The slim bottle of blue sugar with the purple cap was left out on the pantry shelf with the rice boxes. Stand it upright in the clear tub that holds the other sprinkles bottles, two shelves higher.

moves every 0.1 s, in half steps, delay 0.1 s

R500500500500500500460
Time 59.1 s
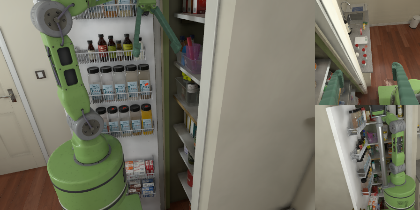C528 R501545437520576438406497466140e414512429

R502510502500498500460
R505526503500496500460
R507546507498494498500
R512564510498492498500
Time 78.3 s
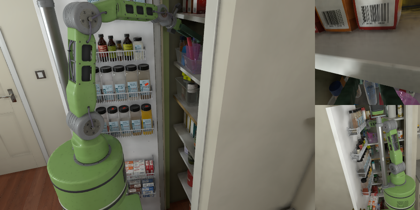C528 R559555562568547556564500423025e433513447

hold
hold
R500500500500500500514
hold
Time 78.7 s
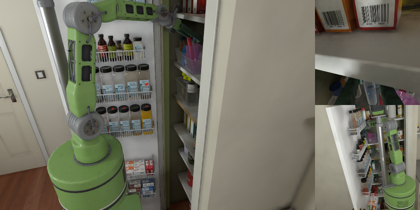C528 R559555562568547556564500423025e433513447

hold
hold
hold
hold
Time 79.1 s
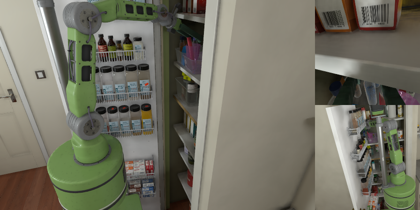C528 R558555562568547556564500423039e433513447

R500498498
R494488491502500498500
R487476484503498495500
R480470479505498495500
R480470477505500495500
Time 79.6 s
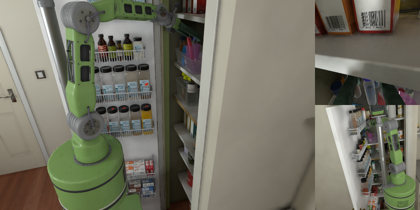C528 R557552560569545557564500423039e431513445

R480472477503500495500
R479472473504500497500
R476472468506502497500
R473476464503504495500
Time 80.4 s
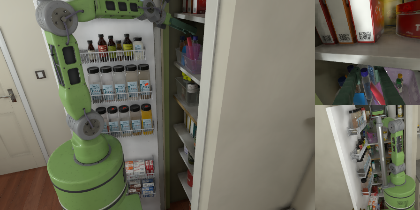C528 R546541546572537558562501422039e416512431

R456494445497508505500
R451496442493508507531
R449496442492508510500
R452494447492508510500
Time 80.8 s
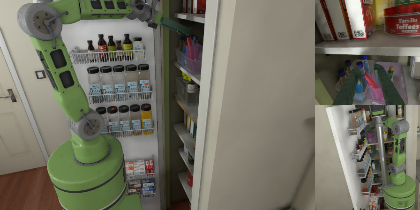C528 R538540535575539554558501419039e406513421

R463496460493506509500
R475498472495502507500
R487500486495502505500
hold
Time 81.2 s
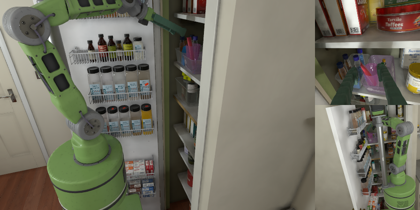C528 R528539524575545549554500416056e401515414

hold
hold
hold
hold
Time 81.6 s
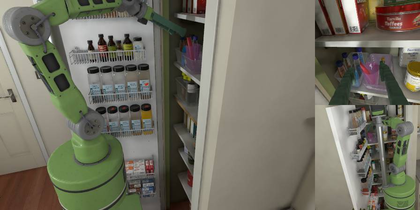C528 R528539523574547547554500416070e401515414

hold
hold
hold
hold
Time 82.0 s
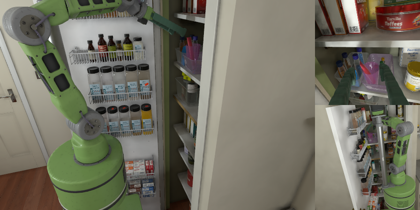C528 R528539523574547547554500416070e401515414

hold
hold
hold
hold
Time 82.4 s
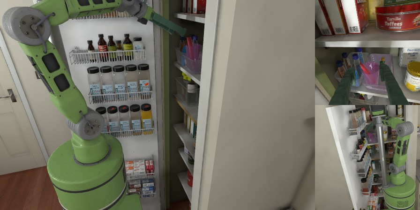C528 R528539523574547547554500416070e401515414

done
